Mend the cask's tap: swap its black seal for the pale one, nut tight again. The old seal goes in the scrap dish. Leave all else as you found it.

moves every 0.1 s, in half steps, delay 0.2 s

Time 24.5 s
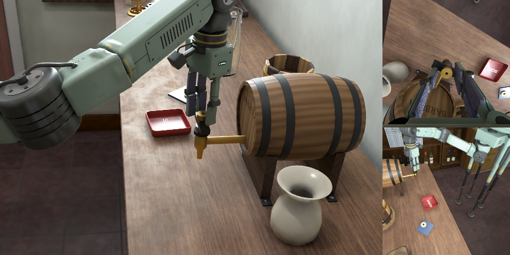C532 R512615453500600500441500581037e451584395

R500500500500582500500
R500498500500608500500e493480499
R500498500500618500500
R500500500500618500500
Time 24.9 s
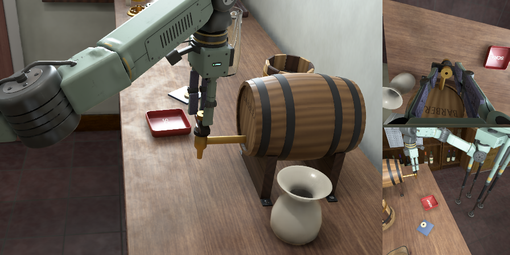C532 R512615454500600500474500597037e450584395

R500502500500616500500
R500500500500618500500
R500500500500616500500
R500498500500618500500
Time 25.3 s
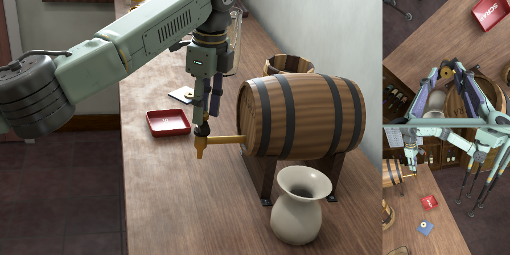C532 R512615454500600500554500584037e449580395

R500500500500618500500
R502500499500618500500
R500500500500616500500
R500500500500618500500
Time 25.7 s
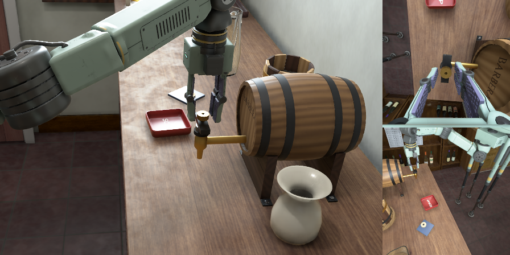C532 R512615454500600500599500516037e447576395

R500500500500618500500
R500500500500618500500e494490501
R500500500500616500500
R500500500500618500500e496494500
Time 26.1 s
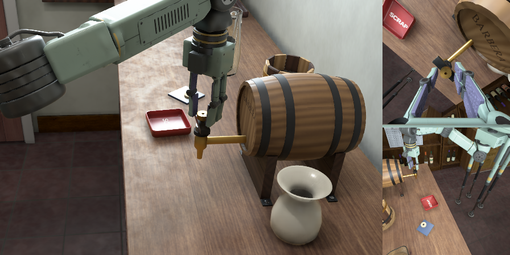C532 R512615453500600500579500438037e446573396

R500498500500616500500e501506497
R500500500500618500500
R500500500500616500500e499500498
R500498500500618500500e501504497
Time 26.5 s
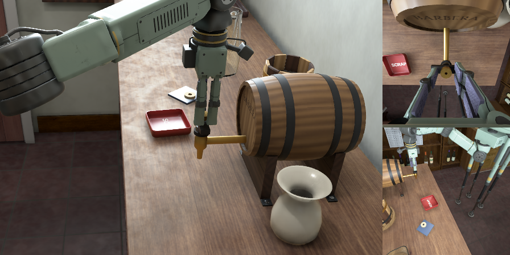C532 R512615454500600500507500400037e446572396

R500500500500620500500
R502502499500618500500e502504499
R500500500500616500500e502504499
R500500500500616500500
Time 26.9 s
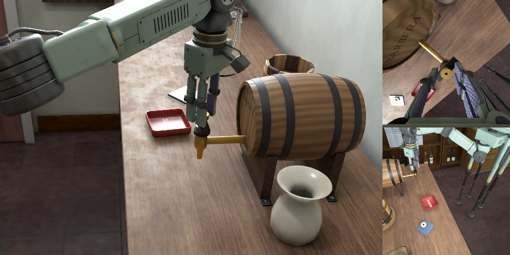C532 R513615453500600500431500428037e446572395

R500500500500616500500e498496501
R498498501500616500500e502502499
R500502500500614500500
R500500500500580500500
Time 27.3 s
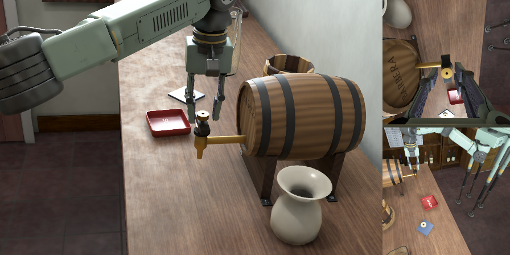C532 R512615454500600500400500502037e445572395

R500500500500534500500
hold
R500500500500500500485
hold
